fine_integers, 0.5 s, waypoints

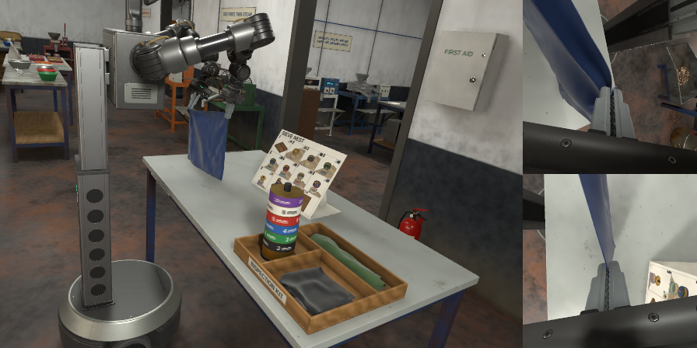R 445 -67 323, -9 18 -98, 93 38 -2, 2. L 351 181 311, -51 -21 -84, -83 37 41, 3. Base. Camera -228 -1581 654, 47 81 -34, 88 -46 12
44509,-6656,32261,-16527,-24550,-1438,199,35116,18097,31093,14941,-20952,-1772,256,0,0,0

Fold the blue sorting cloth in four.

48562,-5404,29261,-16444,-24615,-1331,463,38286,19816,27093,14589,-22636,-1055,0,-34,0,-3
